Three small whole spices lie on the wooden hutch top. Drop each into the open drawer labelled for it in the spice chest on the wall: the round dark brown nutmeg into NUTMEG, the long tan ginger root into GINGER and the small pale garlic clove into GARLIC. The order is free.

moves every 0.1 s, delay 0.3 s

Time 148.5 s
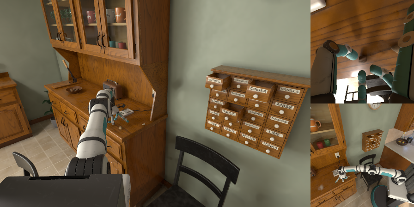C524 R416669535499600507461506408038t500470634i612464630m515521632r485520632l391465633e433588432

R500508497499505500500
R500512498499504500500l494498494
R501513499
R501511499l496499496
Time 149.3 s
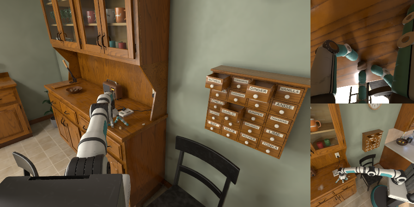C524 R415675535499600505454504411039t500472633i612464630m516522632r484522632l391465632e433595433

Rl497499497
R501502499t500505500r503497501
Rt500504500i502499498m498497502r502496501
Rt500504500r502496501
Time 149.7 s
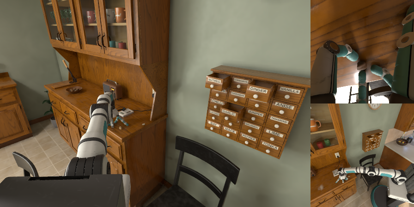C524 R415675535499600505454504411033t500476633i611464631m515520631r486520632l390465632e433596433

Rt500504500m498497501r502496500
Rt500505500m498497501r503496500
Rt500505500m498497501r503496500
Rt500505500m498497501
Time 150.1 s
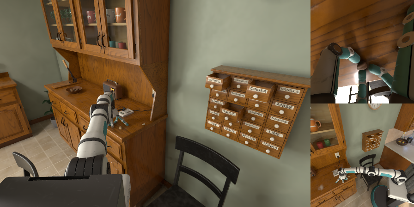C524 R415675535499600505454504411023t500481633i612464630m512517632r488516632l390465632e433596433

Rt500505500m498497501r503497501
Rt500499500m498497501r500501500
Rm498497501
Rt500501499m500501500r500499500
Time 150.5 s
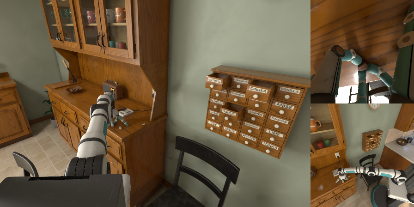C524 R415675535499600505454504411015t500486633i612464630m510513632r491513632l390465632e433596433

Rt500505498i499500500m500501500r501498499l498499498
Rt500506498i497501503m499500499r502497499l501500501
Rt500504498i494502505m499499499l504501503
R502499498i494502505l505501504
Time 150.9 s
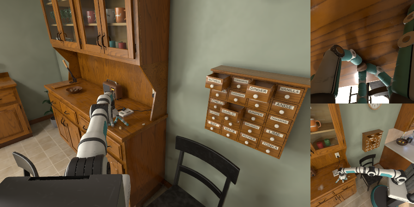C524 R415675535499600505454504411013t500486632i612464630m508511631r491513632l391465632e433596433

R502496497i493502506m499498499l505501504
R501493496i494502505r502497498l505502504
R501490496i494502505m500499500r502497498
R501486495t500501499r501498499l502501501
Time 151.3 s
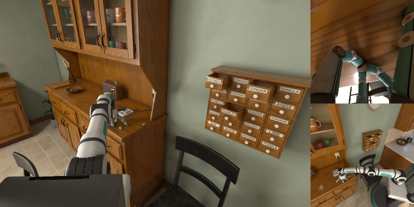C524 R416675535500600505454504411010t500489631i608465634m508511631r492512632l395466636e433595433

R502482493t500501500l501500500
R502478490t500498502i506498495m501502502r499501502l493498494
R503477487t500501502i511497491m499499502r501499502l488496490
R502483490t500503502m498498502r502498502
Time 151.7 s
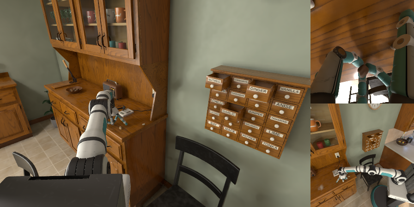C524 R416670533499600505454504411006t500490630i602466638m508510631r493509631l399467639e433586431

Rm497497501r503497501
Rt500505500m497496500r503496500
Rt500504500m496495500r504495501
Rm495494501r504495501
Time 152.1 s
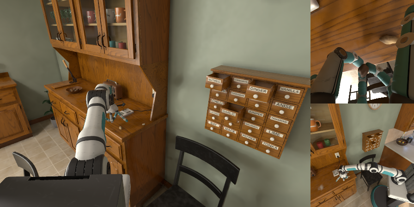C524 R416663530499600505454505411004t500492633i611464631m507509633r494508633l388464630e434577429

R504502499499500500500t500502498m497498497r503498497l500500501
R507507500498500500500t500505496i498500501m495496495r505496495l505502505
R509512502497500500500i496501504l506502505
R508514502497500500500t500505497i494502505m496496496r504496497l507502506
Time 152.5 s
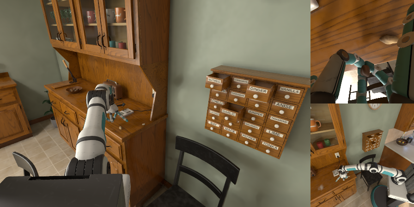C524 R417664530500600504454504411000t500494634i611464631m506506636r495505636l387463629e434578429

R505513500i495502504l506502505
R503506499l506502505
Ri495502503l506502504
Ri495501503l503501502
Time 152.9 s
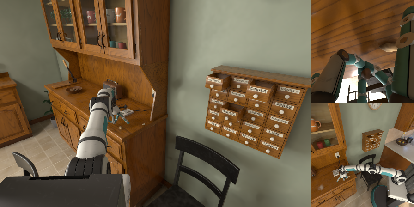C524 R420670531500600501454500411000t500495633i605466636m505507635r495506634l394466635e435587432

Rt500503498i495501503m498497496r502497497
R501502498i497501502l501500500
R501506498t500502498i499500500m499497497r501497498l501500500
R501507499499500500500i501500499m500497497r500496498
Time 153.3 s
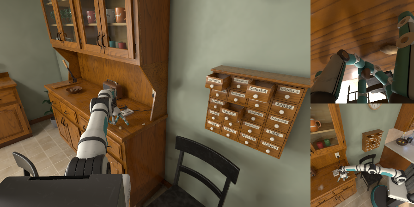C524 R420670531500600501454501411000t500495633i600467639m505507635r496506634l399467639e435587432

R501506499i502499498l499500499
R501506498t500502498i503499499m500497497r499497498
R502505498m501497497
R502503498t500496499i503499498m504501498r496502499l497499498
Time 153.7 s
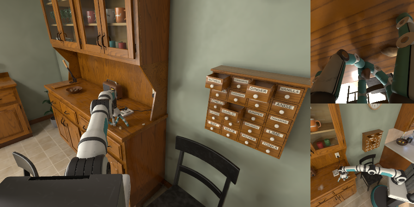C524 R420673532500600500454500411000t500495633i599468639m506507634r495505634l400467639e435591432

R501502498t500484502i502500498m509510499r490511500l493498495
Rt500479501i509497492m511513499r488514501l494498496
Rt500482500m510514500r489514499l495498496
Rt500490499i507498494m505509500r494509499l494498495
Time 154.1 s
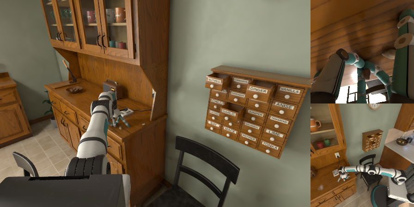C524 R420675531500600500454500411006t500490632i604466637m510508632r491507633l396466636e435591432

Rt500495499i504499497r497506499l494498494
Rm499502501r500503500
Rt500499500r501501500l498499498
Rt500501500r502500500
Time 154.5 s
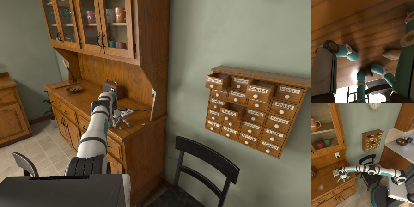C524 R420675531500600500454500411039t500472632i612463630m518521632r481521632l389464630e435591432

Rm499500500l501500501
hold
hold
Rm499500500
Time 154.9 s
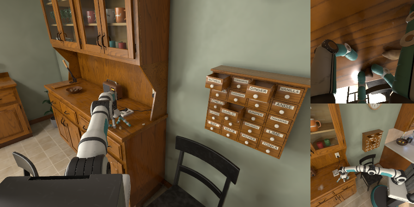C524 R420675531500600500454500411040t500472632i613463629m517522633r483522632l386463628e435591432

Rt500501501
hold
Rt500501500r501500500
hold
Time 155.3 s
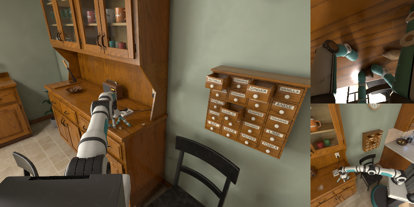C524 R420675531500600500454500411039t500472632i613463629m517522633r483522632l388463629e435591432

hold
hold
hold
Rt500497500m501502499r499502500
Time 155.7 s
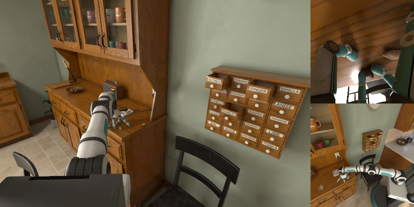C524 R420675531500600500454500411038t500473632i613463629m516522633r484522632l388463629e435591432

R501498498t500494501m503505500r497505501
R501497498t500492504m504507504r495507504
Rr496505504
hold
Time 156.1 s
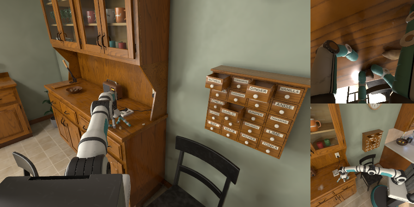C524 R420675531500600500454500411042t500471633i613463629m517523632r483523632l388463629e435591432

R501498498
R501493498m501501501r499501501
R501488498500501500500t500502498m500499498r501499498
R500487496500502500500t500506496m498496496r503496496
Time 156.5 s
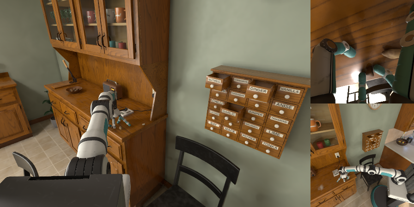C524 R420674531500600500454500411053t500466636i613463629m520528636r479528636l388463629e435591432

R499489494500504500500m497496496
R499493493500506500500t500503498m497496498r503496498
R499497493500506500500
R499499493500506500500r501499500
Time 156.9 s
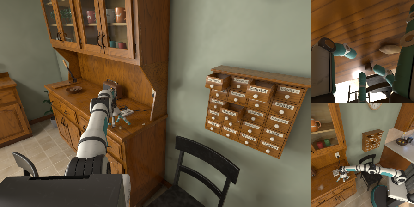C524 R420670530500600500451500413046t500470633i613463629m519526633r481525633l388463629e435586431

R499499492500506500500t500497502i499500501
R498499492500506500500t500500501i497501503m498498499r502498499l503501503
R498498493500506500500t500500499i499500500m500501500r501500500l499500500
R499499494501506500500t500500499m500499500r501499500
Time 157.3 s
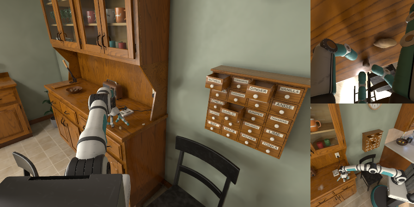C524 R419669528500600500443500418042t500470633i613463629m517523633r483523633l388463629e434580430

R500499494501505500500t500501499m501501500r499501500
R500498496500503500500i504499496
Ri504499496
R501499499
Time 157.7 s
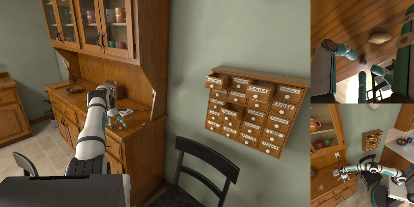C524 R418669525500600501436501423041t500470633i609464633m517523632r484523632l387463629e434576429

hold
R501500498
R500506498
R499512498500500501500
R499513498
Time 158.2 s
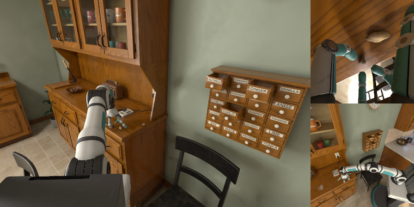C524 R418669525500600500435500424042t500471632i609464632m517523632r483524632l387463629e434576429

R501510498
R501505498
hold
hold
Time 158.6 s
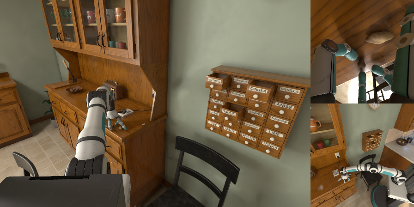C524 R417675525500600500435500424042t500471632i609464632m517524632r483524632l387463629e434578429

Rt500502500m499499500r501499500
Rt500505500m497496500r503496500
hold
Rt500504500
Rt500504500m497496500r503496500
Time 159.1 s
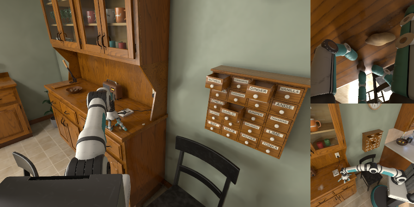C524 R417675525500600500435500424041t500472632i609464632m517523632r483523632l387463629e434578429

hold
Rt500504500m497496500r503496500
Rt500504500m497496500r503496500
hold
